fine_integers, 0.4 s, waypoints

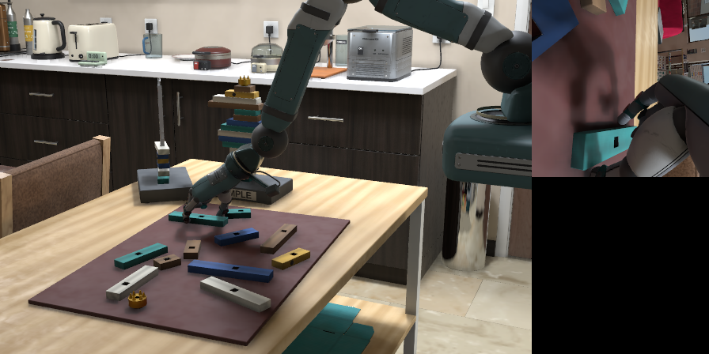R 659 132 24, 42 -35 -84, 65 76 1, 39, tips 15 9 124, 15 84 125, 7 43 74. Base. Camera -113 1377 526, 43 -86 -27, -90 -44 -1
65885,13238,2403,8927,24236,-2585,3912,1495,929,12427,1495,8366,12549,652,4318,7378,0,0,0

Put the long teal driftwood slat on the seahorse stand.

65856,13253,2367,8920,24237,-2572,2456,1495,2129,12427,1495,7166,12549,654,4318,7389,-14,1,-4
